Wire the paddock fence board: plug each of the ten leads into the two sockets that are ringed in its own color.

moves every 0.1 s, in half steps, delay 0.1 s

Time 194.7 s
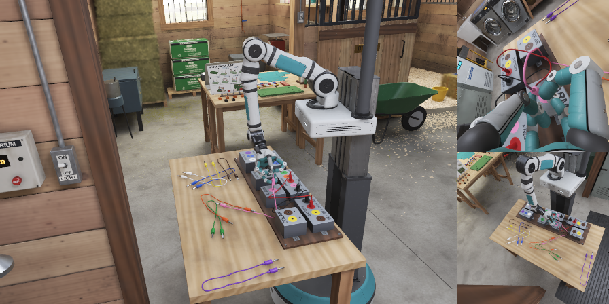C525 R539691584525553419481585549029t500528600i526492608m513514648r487515648l474492608e525557635

R501506502
hold
hold
hold
Rm503505500r497505500
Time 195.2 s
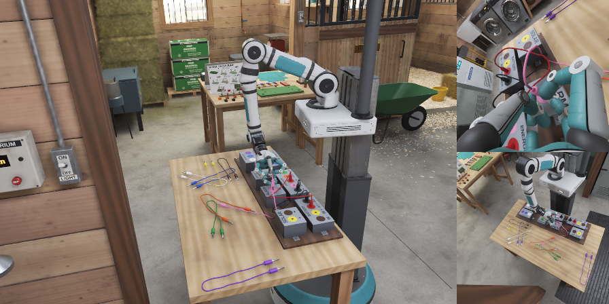C525 R539692584525553419481585549029t500528600i526492608m513514648r487514648l474492608e524558635

hold
Rm503505500r497505500
Rm503505499r497505499
Rm503505499r497505499
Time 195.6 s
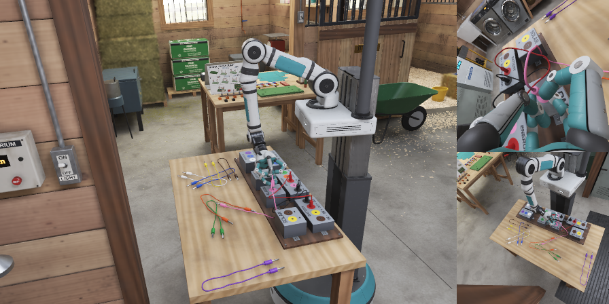C525 R539692584525553419481585549035t500528600i526492608m516518648r485518648l474492608e524558635

Rt500500499m502505499r498505499
Rm503506499r497506500
Rm503505500r497505500
Rt500500501m502504500r498504500
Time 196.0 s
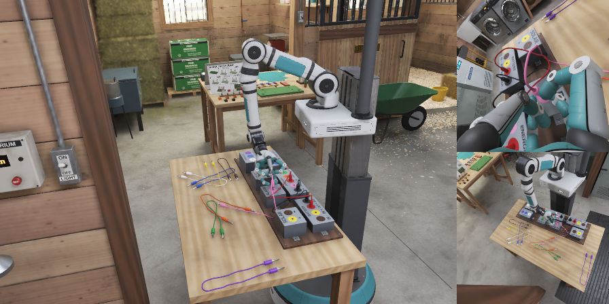C525 R539692584525553419481585549043t500528599i526492608m518524647r482524647l474492608e524558635

hold
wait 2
R503500501
hold
hold
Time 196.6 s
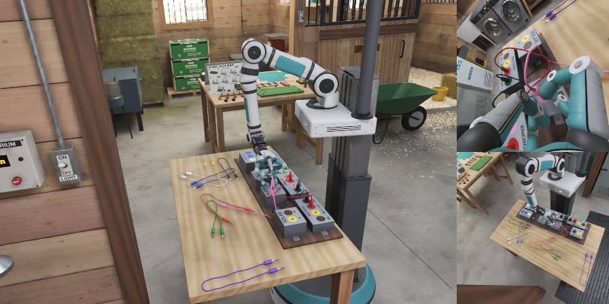C525 R539693584525553419481585549049t500528600i526492608m520528647r480528647l474492608e524558635

hold
R503486501511494504500
R503474501520488511500
R502474499527486517500
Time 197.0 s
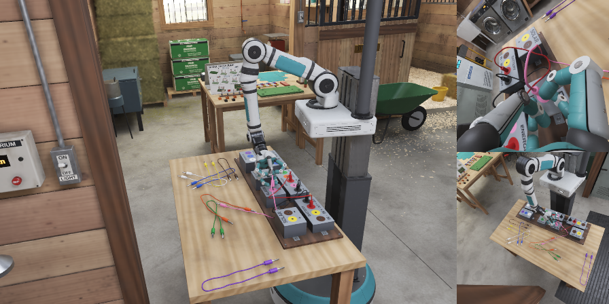C525 R539691584526557422478582553049t500528600i526492608m520528647r480528647l474492608e528551632

R502482499529486518500
R502484499529486518500
R502484499529486518500
R502486499529486518500
